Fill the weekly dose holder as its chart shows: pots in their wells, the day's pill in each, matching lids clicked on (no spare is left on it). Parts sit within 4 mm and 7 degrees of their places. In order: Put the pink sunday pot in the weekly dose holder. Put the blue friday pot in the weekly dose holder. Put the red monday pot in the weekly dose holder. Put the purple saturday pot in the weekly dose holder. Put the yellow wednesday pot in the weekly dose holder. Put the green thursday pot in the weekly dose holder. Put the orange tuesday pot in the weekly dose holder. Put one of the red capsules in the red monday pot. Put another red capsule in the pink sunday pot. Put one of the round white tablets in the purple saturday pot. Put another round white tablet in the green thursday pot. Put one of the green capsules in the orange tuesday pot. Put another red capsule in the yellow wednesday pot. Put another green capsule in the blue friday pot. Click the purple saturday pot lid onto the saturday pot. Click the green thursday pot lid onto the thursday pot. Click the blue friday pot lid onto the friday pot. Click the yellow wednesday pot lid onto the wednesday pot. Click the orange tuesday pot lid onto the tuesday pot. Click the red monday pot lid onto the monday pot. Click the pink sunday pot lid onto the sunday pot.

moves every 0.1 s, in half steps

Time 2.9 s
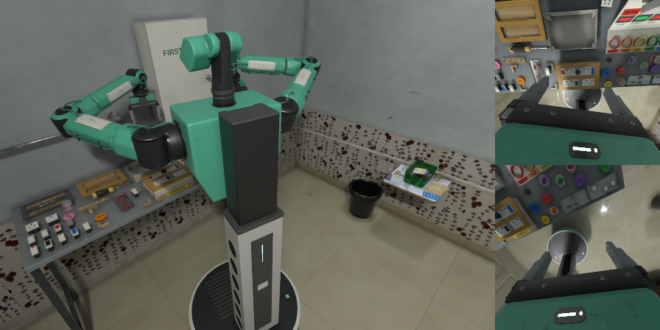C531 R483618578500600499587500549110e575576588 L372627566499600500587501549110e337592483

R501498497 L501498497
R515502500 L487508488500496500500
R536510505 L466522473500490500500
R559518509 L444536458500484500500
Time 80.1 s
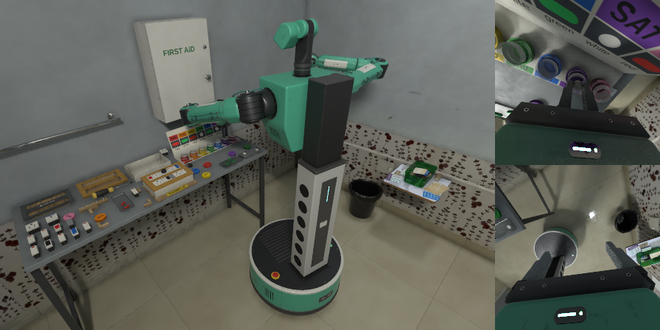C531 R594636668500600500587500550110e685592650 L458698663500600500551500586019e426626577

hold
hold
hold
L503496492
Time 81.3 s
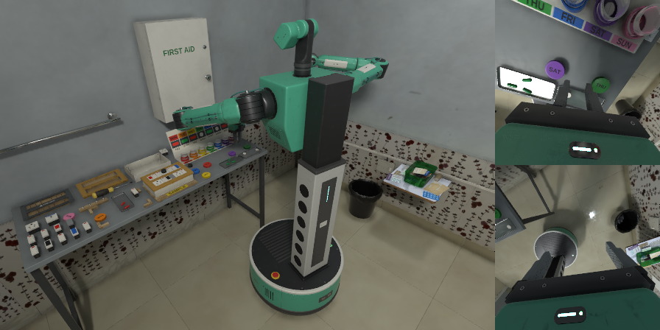C531 R594636668500600500587500550110e685592650 L482695633500600501561500579031e420626566

L559512421499508498500
L550518435500510500500
L529514460
L511510485
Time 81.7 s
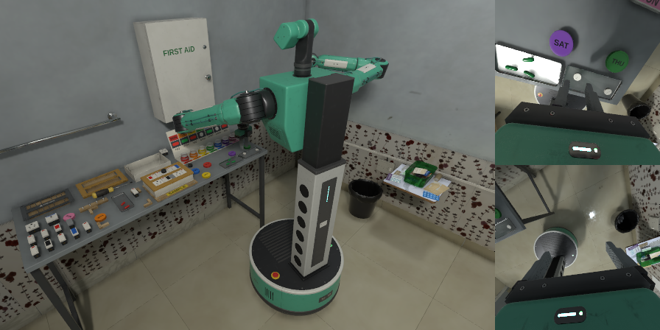C531 R594636668500600500587500550110e685592650 L491698622500600501565499576031e420630563

hold
hold
hold
L499522498498500501500
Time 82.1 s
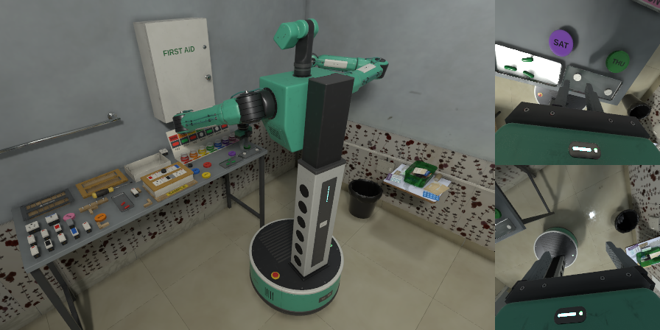C531 R594636668500600500587500550110e685592650 L491699623500600501565500576031e420630563

L497548499
L499554498
L499544498499500498500
L499524498
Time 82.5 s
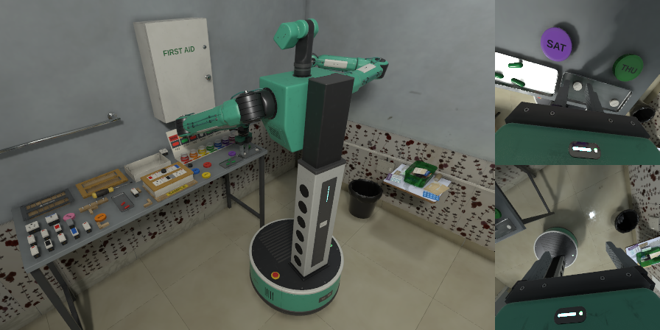C531 R594636668500600500587500550110e685592650 L490710623500600499565501576031e422635563

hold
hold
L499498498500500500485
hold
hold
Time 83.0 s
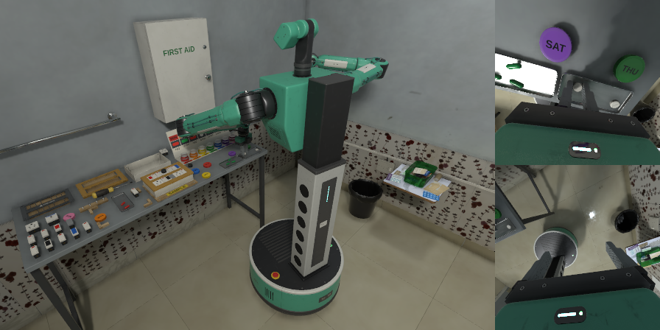C531 R594636668500600500587500550110e685592650 L490710623500600499565501576019e422636563

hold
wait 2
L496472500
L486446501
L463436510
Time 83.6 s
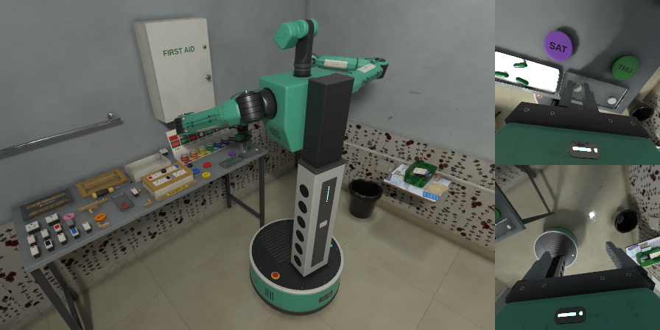C531 R594636668500600500587500550110e685592650 L489705623500600499565500576019e421633563

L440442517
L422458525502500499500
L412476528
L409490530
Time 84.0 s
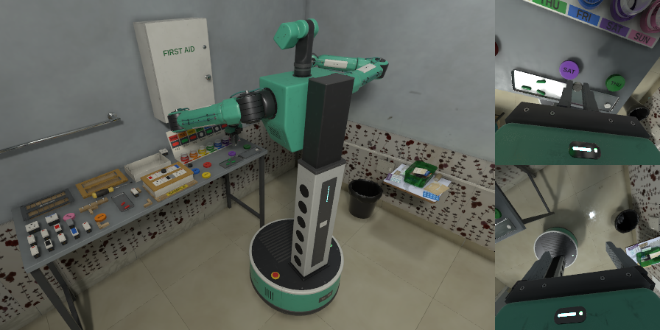C531 R594636668500600500587500550110e685592650 L474696628501600500565500576019e415625557

L407496531501500502500
L406500529
L409500530
L409500530
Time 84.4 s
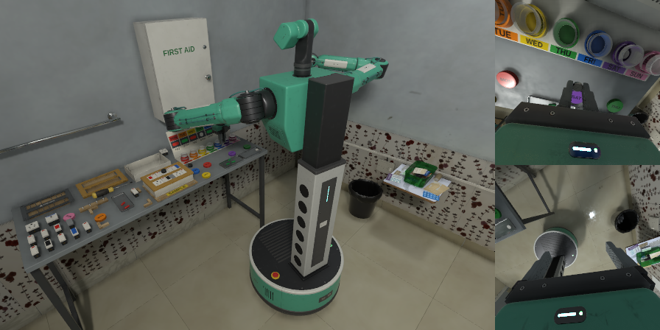C531 R594636668500600500587500550110e685592650 L453695635500600499565500576019e413622553

L409502530
L420508525503500501500
L435512520
L461510511
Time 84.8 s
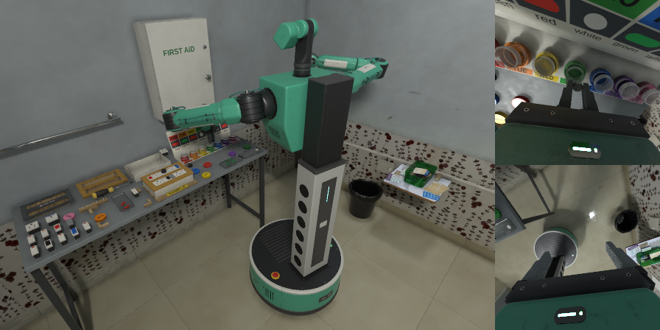C531 R594636668500600500587500550110e685592650 L436697641500600500565500576019e412621553

L486506503
hold
L499500498
hold
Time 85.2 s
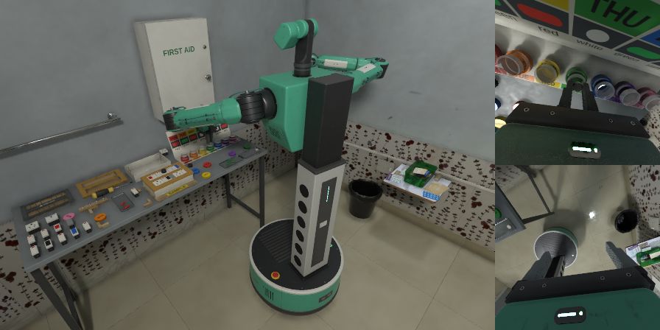C531 R594636668500600500587500550110e685592650 L434698641500600500565500576019e412622553

hold
L500500496
L500500494
L498500494
L499500496500500500509
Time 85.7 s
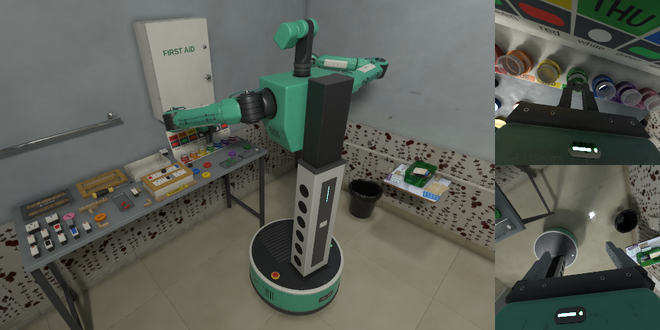C531 R594636668500600500587500550110e685592650 L434699641500600500565500576019e412622552

hold
hold
hold
L502496495
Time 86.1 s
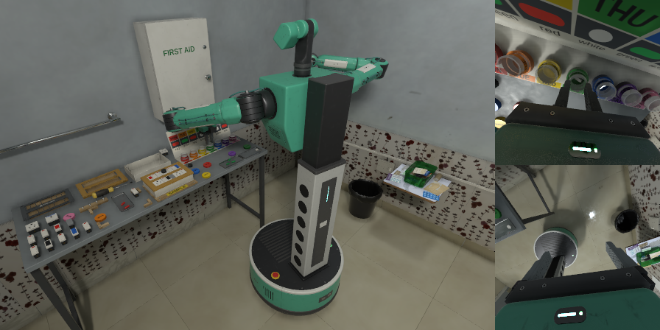C531 R594636668500600500587500550110e685592650 L434699641500600500565500576028e412622552

L515488477500502500500
L528480457500504500500
L542482434
L552490419499502498504
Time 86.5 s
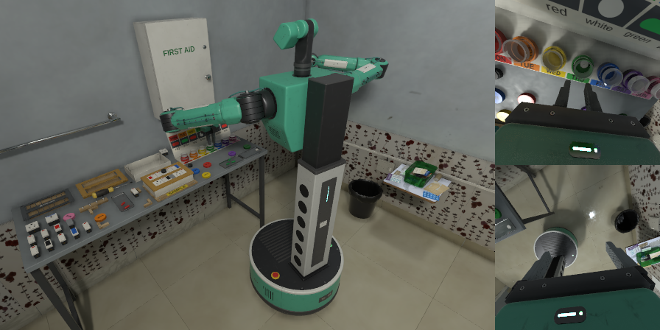C531 R594636668500600500587500550110e685592650 L439696633499600500566500575028e410621546

L555496411499504498500
L555498411500504500500e487492451
L556500413500504500500
L556500413499504498500
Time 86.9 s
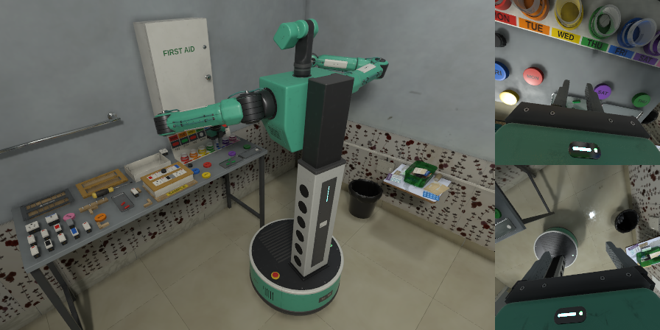C531 R594636668500600500587500550110e685592650 L451695614499600501569500573032e407619535

L556500413497504499500
L555502416497504499500
L550508424499504498500
L539514437500504500500
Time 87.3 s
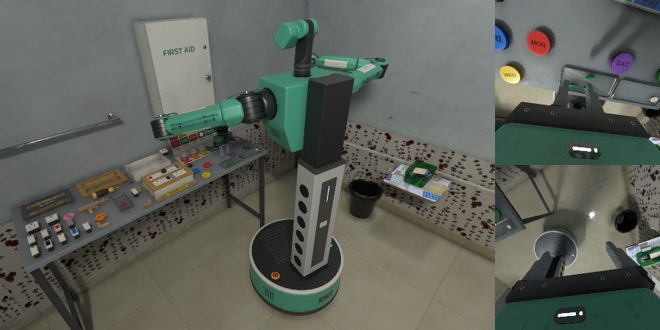C531 R594636668500600500587500550110e685592650 L463696597500600500571500571032e406621526

L524512463
L509508486
hold
hold
